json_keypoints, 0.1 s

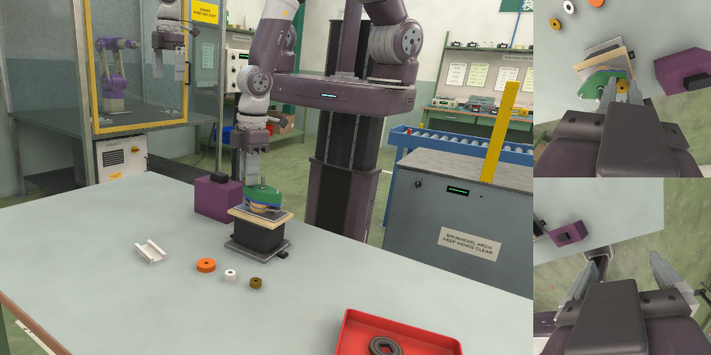R 325 -384 369, 0 -1 -100, 0 -100 1, 94. L 397 20 167, 0 0 -100, -41 -91 0, 22. Base. Camera 1006 547 438, -75 -58 -31, -63 77 7
{"right": {"points": [324.8, -383.2, 489.1, 324.7, -327.1, 368.6, 324.7, -441.1, 369.6]}, "left": {"points": [397.5, 20.5, 286.9, 388.3, 1.2, 167.0, 405.7, 39.5, 166.8]}, "base": [0.0, 0.0, 0.000]}

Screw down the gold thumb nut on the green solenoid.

{"right": {"points": [324.8, -383.2, 489.1, 324.7, -327.2, 368.6, 324.7, -441.2, 369.6]}, "left": {"points": [397.9, 20.6, 287.1, 385.3, 10.5, 167.1, 411.1, 30.3, 167.1]}, "base": [0.0, -0.2, 0.000]}
